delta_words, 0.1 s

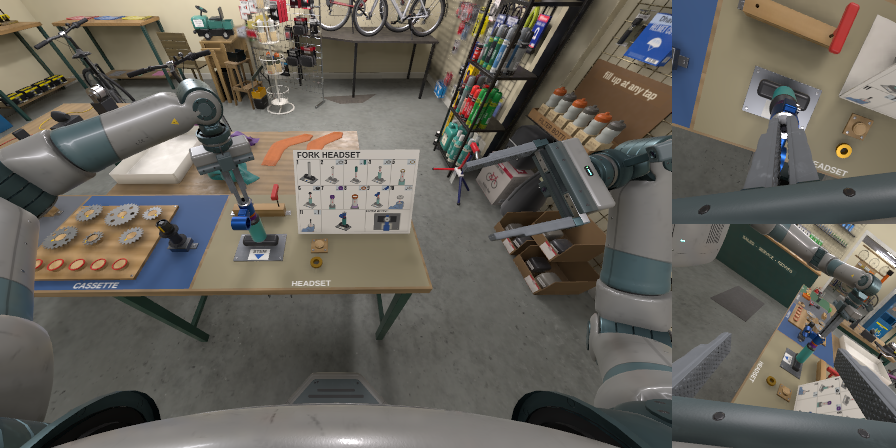R 273 288 298, -96 27 -9, -19 -40 90, 128. L -271 447 473, 0 100 0, 87 0 49, 9. Base. Head 0 50. Camera 677, 0 77 64, 100 0 0

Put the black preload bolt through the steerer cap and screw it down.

R left 1 up 1 near 1 tipaway 0 L left 1 near 2 cw 36 close 8 B500500500
